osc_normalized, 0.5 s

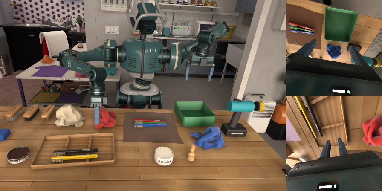R 589 -210 110, 28 0 -96, -96 -8 -28, 24. L 393 282 265, 0 0 -100, 0 100 0, 110. Base. Camera 1350 -55 604, -90 5 -43, 3 100 6

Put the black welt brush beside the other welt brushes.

[0.326, -0.328, -0.135, -0.018, -0.141, 0.030, 0.56, 0.000, 0.000, 0.000, 0.000, 0.000, 0.000, -1.00, 0.000, 0.000, 0.000]
